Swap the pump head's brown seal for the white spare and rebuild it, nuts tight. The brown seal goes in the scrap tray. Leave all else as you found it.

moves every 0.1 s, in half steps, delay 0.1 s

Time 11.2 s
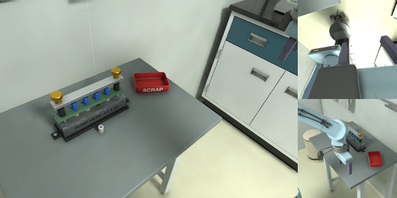C544 R592564363500600501575500566072e607474293

hold
R490502502
R476504504500502500500
R452506507500512500500
R427508512500524502468
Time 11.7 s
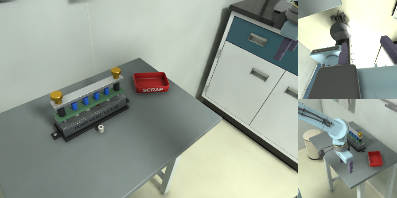C544 R586565364500600501578500563072e606475295

R407512516500542502500
R399516518501562504500
R401514516503574503500
R409512514501580506500
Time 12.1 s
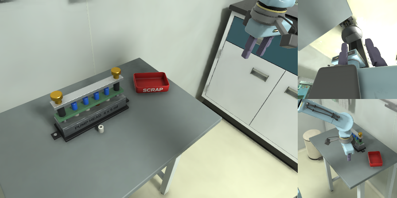C544 R566568368498600502597501526040e598478302

R417512514501584506500
R421512515499586506500
R423512512500588508500
R425512512498590509500
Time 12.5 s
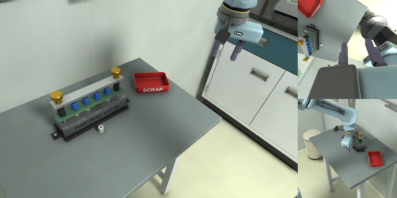C544 R548571371495600505592507462040e587481307

R425510512498590509500
R423512514498592509500e450522514
R421514515497594511500
R419514513495596512500
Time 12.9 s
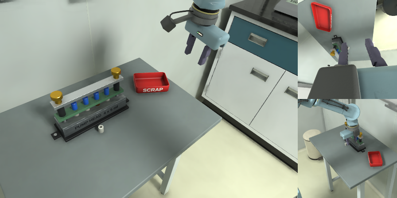C544 R531573374491599507545510411040e576486310

R415514512495594512500
R409518514495594514500
R403520517493592514500
R399522518493582512500
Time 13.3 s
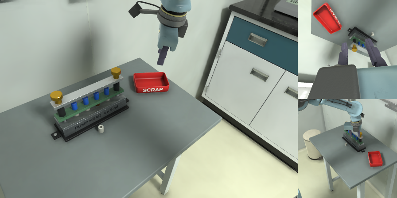C544 R514576377488599509485507401040e564492311

R399524516494570510500
R411526513498548507500
R429524513499528504500
R455522511499514504500
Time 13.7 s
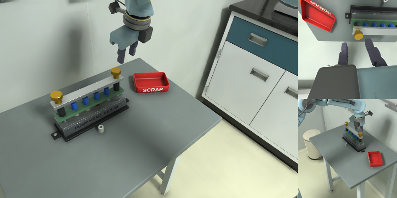C544 R493581381487598511443501418040e548504313

R477518506
R492508502
hold
R500502500
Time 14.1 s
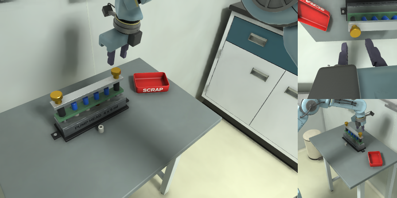C544 R489584382486598511439500420040e543509315

Re505498505
R500500500
hold
hold
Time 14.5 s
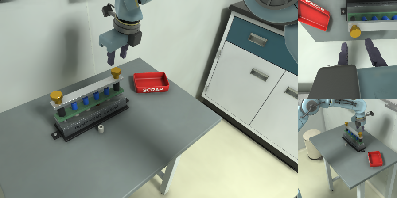C544 R489584382485598511440500420040e544509316

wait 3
R500502500497500497500
R498506499494500491500
R495508497491500488500
R495510495488500484500
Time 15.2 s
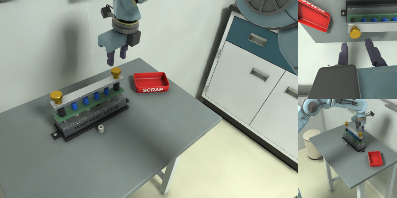C544 R488585382489599508440500420040e543511316

R497512497490500484500
R495518497491500488500
R498524499494500493500
R500530500
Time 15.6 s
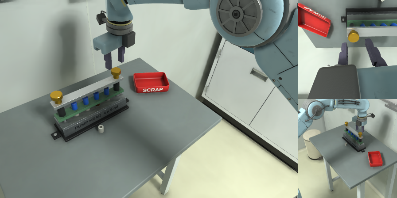C544 R487589381499600500440499420040e538520320

R500534500
R500534498
R498524499
R497514495
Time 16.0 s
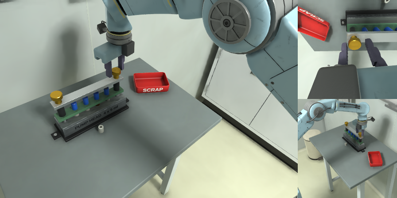C544 R487595381500600500439500420040e537522320

hold
hold
R500500498500500500479
hold
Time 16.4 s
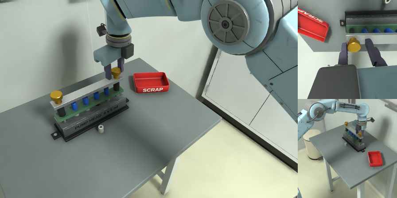C544 R487597381500600500439500420037e536522320

hold
hold
hold
hold
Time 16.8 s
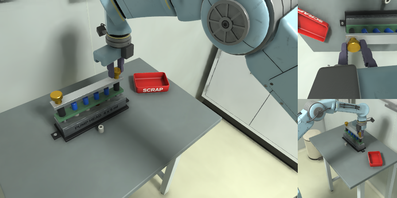C544 R487597381500600500439500420028e536522320

hold
hold
R496500501500472500500
R493500504500442500500
R490500502500416500500
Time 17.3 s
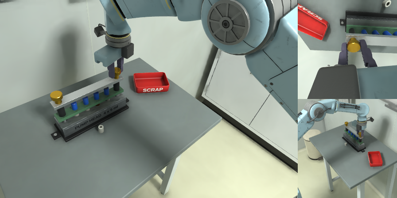C544 R486597381500600500457500410028e537523321

R488500503500400500500
R485500499498392500500
R487500497498392500500
R486500495498392500500
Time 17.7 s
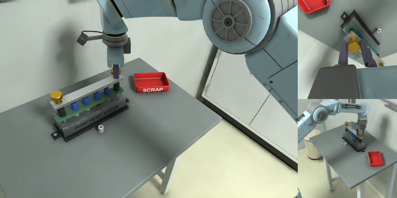C544 R484596381500600500533500406028e539525325

R487500491498392500500e512506516
R491500490500390500500e512502516
R493500487500392500500e509500512
R495500487498392500500e511498510
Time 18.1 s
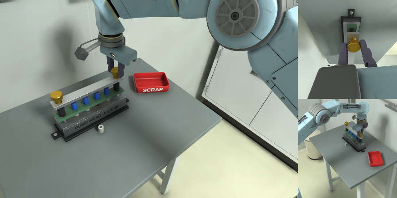C544 R482596380500600500591501459028e541525327

R499500486498390500500e513496509
R501500485500392500500e515494511
R503500487500392500500
R507502488500394500500
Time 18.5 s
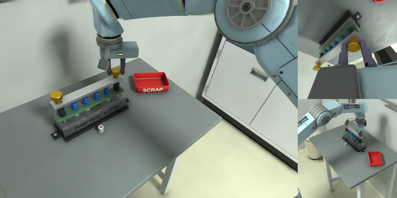C544 R481596377499600500592501538028e544524329

R509502487500392500500
R510502491500392500500
R513502493500392498500
R513502495500392498500
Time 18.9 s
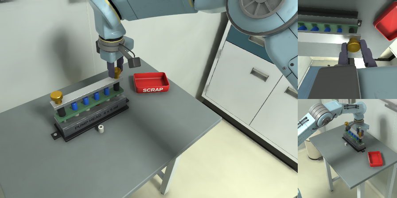C544 R483596375499600500544500590028e547523331

R514502499500394500500
R513502501498394500500e526502521
R513502503498396500500e524508523
R512502505498398500500e524510523
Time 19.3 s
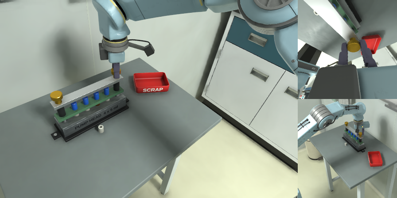C544 R486596375499600500457499590028e553522335

R510502508500400500500e520512522
R508502508498404500500e514512517
R506502509498404500500e508512515
R504502509500408498500e507514513
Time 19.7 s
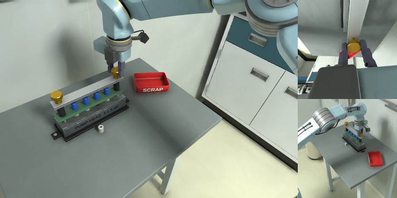C544 R488596377499600500407499538028e557524339

R502502510500422498500
R499502506498448500512
R500502502498476500500
hold
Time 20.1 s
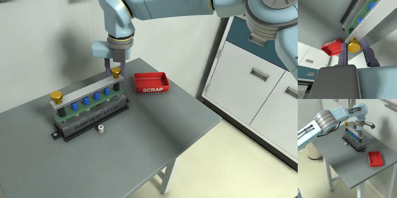C544 R488596378499600500400499498037e558526340

hold
hold
hold
R503500497500528500500
R506500492500558500500
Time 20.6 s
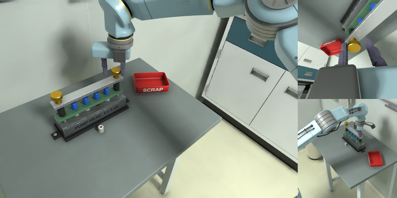C544 R488596378499600500400499500040e558526340

R503500487500580500500e489476480
R497498486501592498500
R490498486501596498500e472478468
R491500490500598500500e466476461
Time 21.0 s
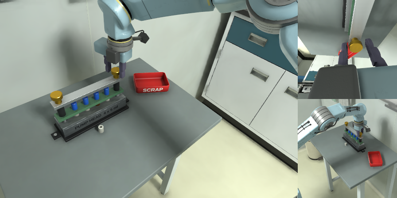C544 R488596375500600500424500565040e554521335

R487500491500602502500
R484498494502604500500
R485500497500606500500
R483500498500606500500
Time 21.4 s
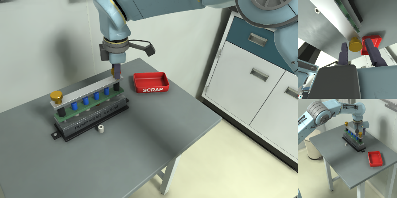C544 R485596373499600500492500600040e548519329

R484500502500610500500
R483502504500610498500
R484500510500610498500
R486500512502612500500
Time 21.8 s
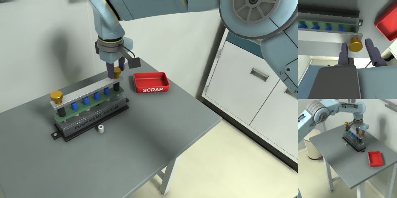C544 R482596375500600499569501573040e542522325

R491500514502612500500
R494500516500610500500
R496500517500610500500
R500500518500610500500
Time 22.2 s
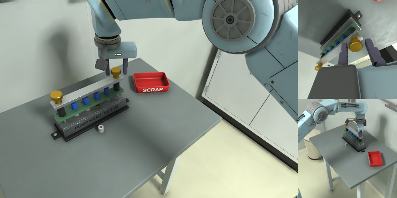C544 R480596378500600500600500508040e538524323

R504500517500612500500
R510502516500612500500
R512498514500610500500
R513500511500610500500
